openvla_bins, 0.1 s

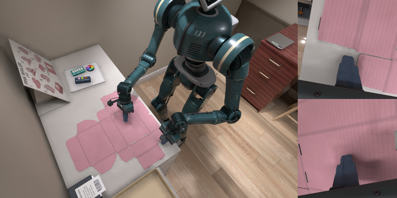R -139 121 1072, -4 86 51, -61 -43 67, 0. L 81 241 1006, -28 67 68, -56 -69 46, 0. Base. Camera 977, 5 -58 -81

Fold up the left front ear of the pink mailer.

128 133 132 128 128 128 0 126 126 131 128 128 128 0 128 128 128
